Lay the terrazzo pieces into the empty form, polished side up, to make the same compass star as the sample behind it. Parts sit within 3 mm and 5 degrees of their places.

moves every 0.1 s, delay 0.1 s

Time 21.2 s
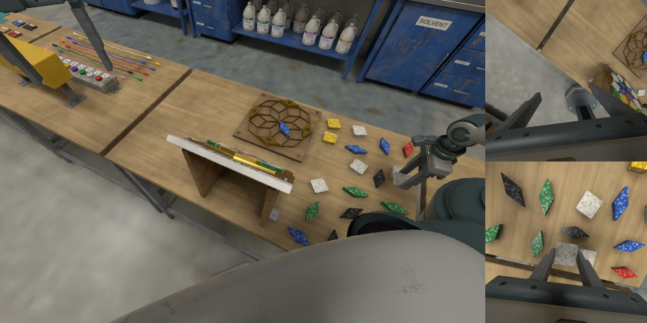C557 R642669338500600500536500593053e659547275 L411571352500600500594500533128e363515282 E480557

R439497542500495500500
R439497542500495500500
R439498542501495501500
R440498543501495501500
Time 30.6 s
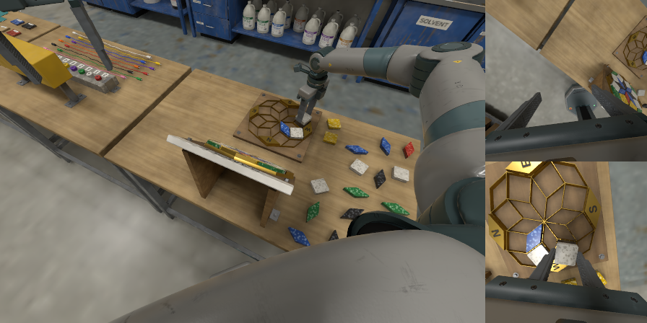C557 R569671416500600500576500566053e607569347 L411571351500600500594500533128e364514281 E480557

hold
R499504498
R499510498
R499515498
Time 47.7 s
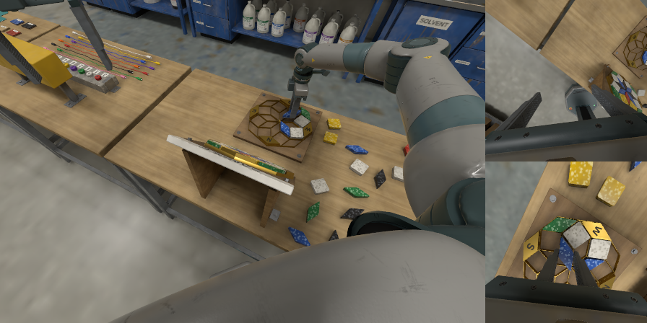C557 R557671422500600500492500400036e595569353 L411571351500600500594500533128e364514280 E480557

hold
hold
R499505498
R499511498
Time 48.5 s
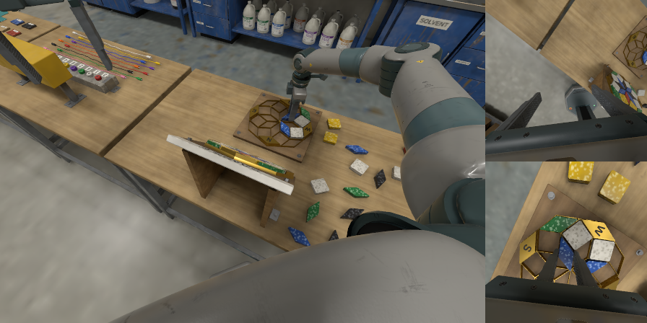C557 R557675422500600499491499400036e593572353 L411571351500600500594500533128e364514281 E480557

R500503498500500500507
R500501498
hold
R500498499
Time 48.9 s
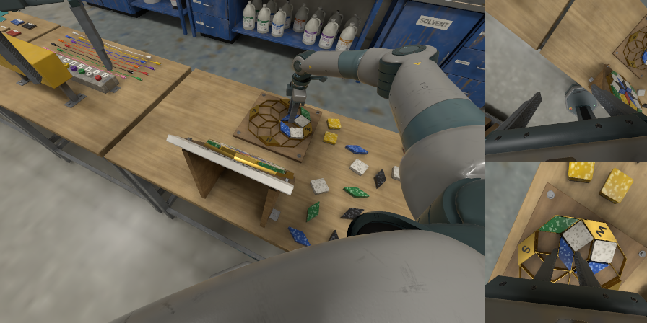C557 R557677422500600500491500400043e592573353 L411571351500600500594500533128e364514281 E480557

R500490499
R501482498
R506476496501498500500
R514476493501495500510
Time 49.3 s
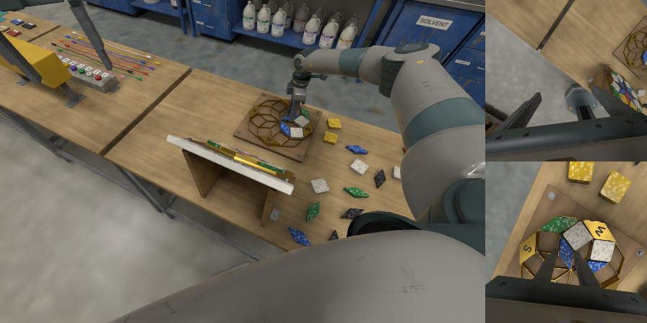C557 R557675422500600499491499400043e593572353 L411571351500600500594500533128e364514281 E480557

R526479489500493500500
R538484485500491500500
R551488481500490500500
R560492478500489500500
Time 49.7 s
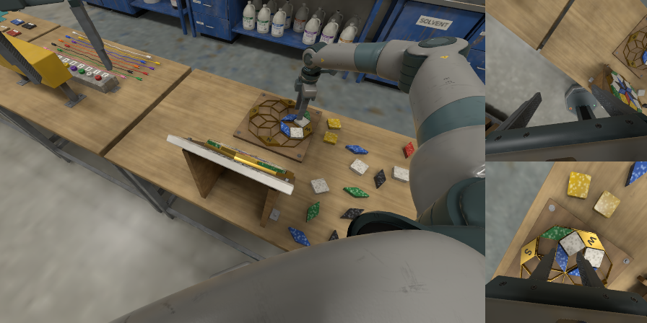C557 R565669419500600500499500400053e601568350 L411571351500600500594500533128e364514281 E480557

R566495475500489500500
R568497474500489500500
R569498473500490500500
R569498474500490500500
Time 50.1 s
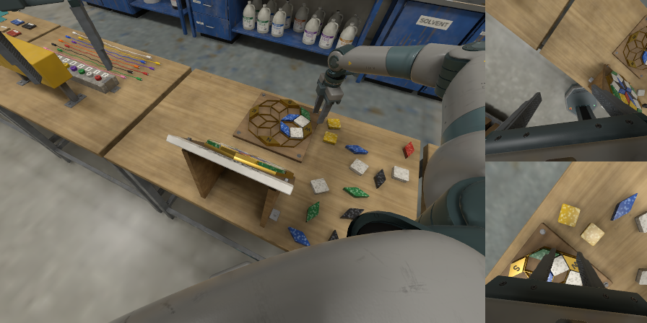C557 R585667412500600500511500401053e616565342 L411571351500600500594500533128e364514281 E480557

R569498474499490500500
R569499473499489500500e532494471
R569498473500489500500e530493472
R569498474500489499500
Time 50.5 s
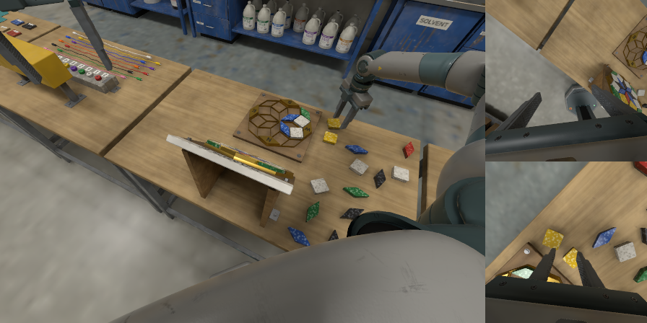C557 R607668404500600500522500403053e629564331 L411571351500600500594500533128e363514281 E480557

R568498474500490500500
R568498474500490500500
R569498474500490500500
R569498474500489499500
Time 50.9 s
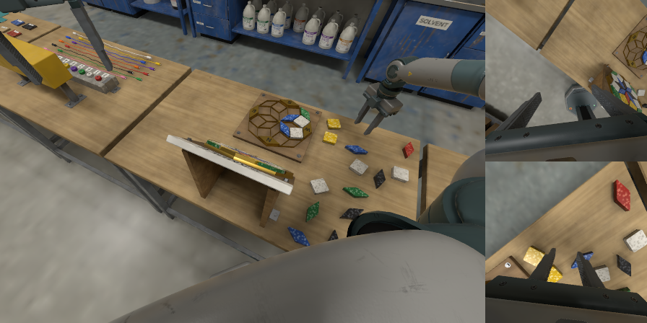C557 R629668396499600500533500406053e638562322 L411571351500600500594500533128e363515281 E480557

R569498474500489499500
R569499474500489499500
R569498474500490500500
R568499475501490500500
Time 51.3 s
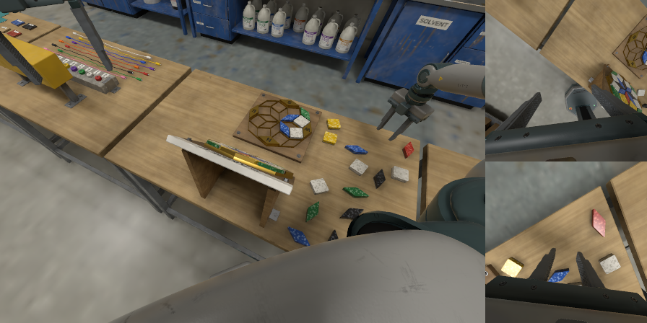C557 R648668389500600499543500410053e644561313 L411571351500600500594500533128e363515281 E480557

R563503476501490500500
R556509479501489499500
R544517482500490499500
R532521487500491499500
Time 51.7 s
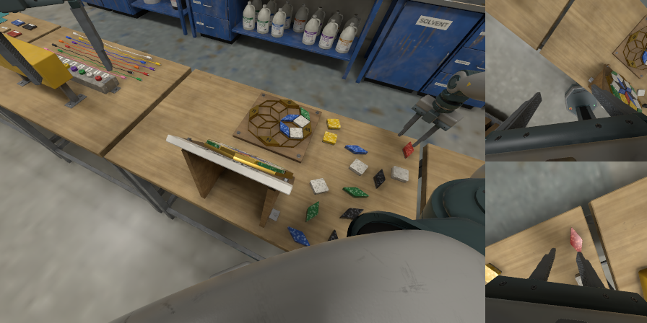C557 R670670381499600500554500416053e646561309 L411571351500600500594500533128e363515281 E480557

R519517492500494499500
hold
R503503498
hold
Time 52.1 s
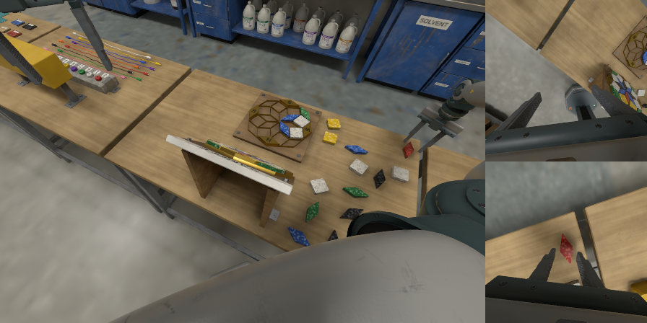C557 R676675379500600500559500420053e644565311 L410571351500600500594500533128e363515281 E480557

hold
hold
R499505499500499500500
R499512499
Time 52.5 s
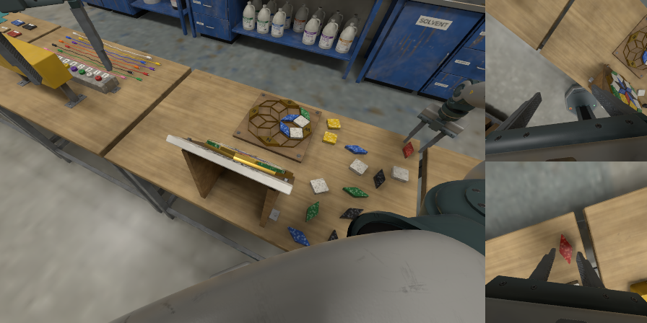C557 R677675379500600500560500420053e644565311 L411571351500600500594500533128e363515281 E480557

R498517499
R498516499
R499512499
R499508499
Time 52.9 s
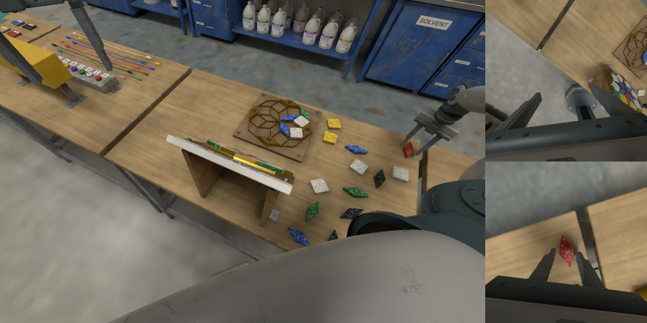C557 R676680379500600500560500420053e642568313 L411571351500600500594500533128e363515281 E480557

hold
hold
R500499498
R500498498500500500460
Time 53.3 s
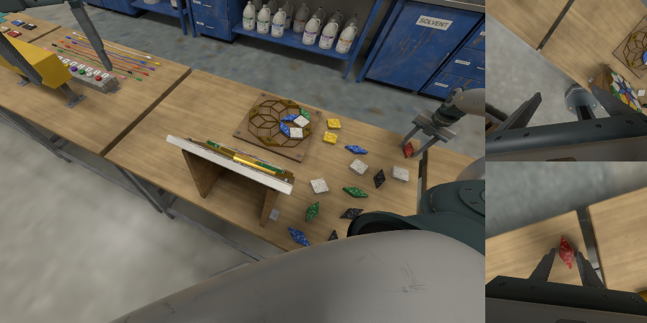C557 R676682379500600500560500420053e641570314 L411571351500600500594500533128e363515281 E480557

R500498498500500500460
R499498498500500500464
hold
R499497499
R499490499
R498481499
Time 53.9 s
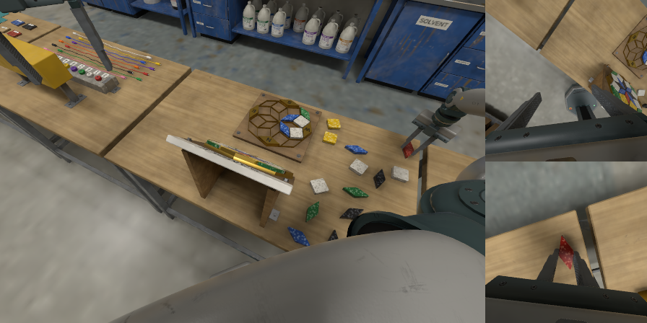C557 R676682379500600500560500420036e641570314 L411571351500600500594500533128e363515281 E480557

R493471500
R484465501
R471466503
R458471506
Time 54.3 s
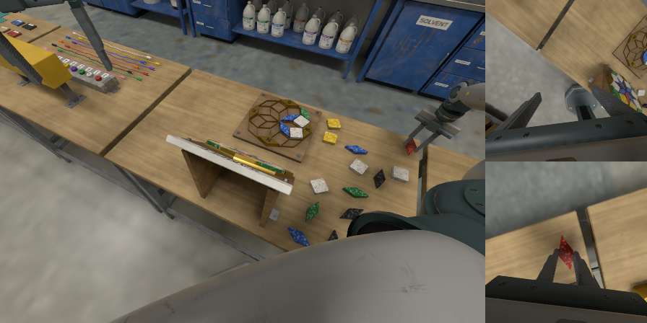C557 R675676379500600500560500420036e644565311 L411571351500600500594500533128e363515281 E480557

R444479509500499500500
R435486511
R428492512e496495508
R426495512500499501500e492497515
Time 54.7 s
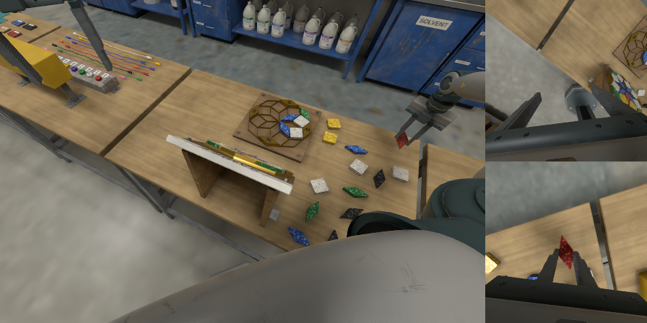C557 R660668382501600500561499421036e647560308 L410571351500600500594500533128e363515281 E480557

R425497512e489500518
R425498512500499501500
R425498512
R425498512
